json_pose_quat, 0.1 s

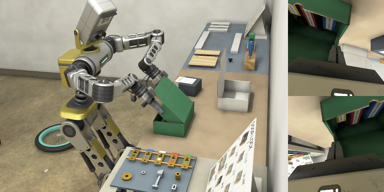R 449 -143 137, 71 -3 -70, 8 100 4, 2. L 461 77 137, 71 -3 -70, 1 100 -4, 3. Base. Camera 833 -1592 989, -27 85 -46, 96 28 -6
{"right": {"position": [0.449, -0.143, 0.137], "rotation": [0.385, 0.046, 0.922, 0.002], "gripper": 0.002}, "left": {"position": [0.461, 0.077, 0.137], "rotation": [0.384, -0.003, 0.923, -0.019], "gripper": 0.003}, "base": [0.000, 0.000, 0.000]}

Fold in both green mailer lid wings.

{"right": {"position": [0.449, -0.142, 0.137], "rotation": [0.383, 0.046, 0.923, 0.003], "gripper": 0.000}, "left": {"position": [0.461, 0.077, 0.136], "rotation": [0.383, -0.003, 0.924, -0.018], "gripper": 0.024}}
